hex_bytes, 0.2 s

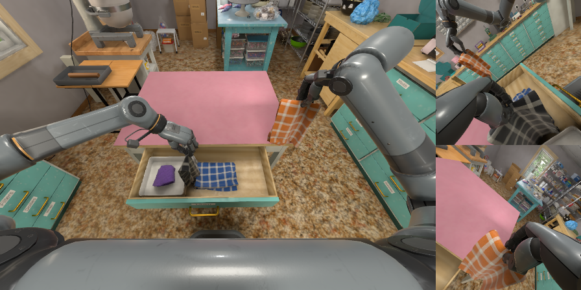R 297 324 410, 2 100 -2, -2 2 100, 0, tips 18 44 121, 25 60 125, 6 60 125, -13 53 121. L -120 461 297, 5 100 -1, -100 5 -1, 0, tips 18 -47 120, 25 -62 125, 6 -61 125, -13 -54 121. Base. Head 0 54. Camera 697, 0 81 58, 100 0 0

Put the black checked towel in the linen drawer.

800800800800800800FFF800800800800800800800800800800800800803782832800800800FFF800800800800800800800800800800800800800800800800800
